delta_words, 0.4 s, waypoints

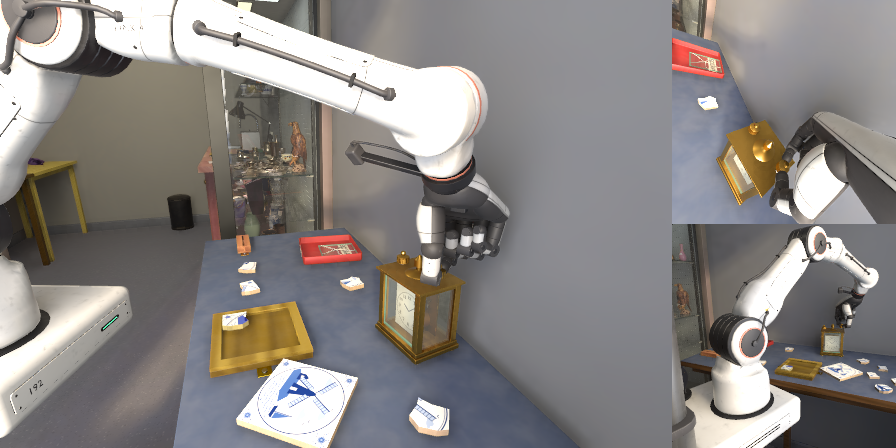R 168 252 513, -1 100 0, 60 0 80, 7, tips 25 46 154, 26 86 157, 9 63 92, -14 60 82, -31 59 74. Base. Camera 398, 0 30 96, 100 1 0

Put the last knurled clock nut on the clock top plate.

R down 7 close 7t501503500i501496499m500500500r500499500l501499501
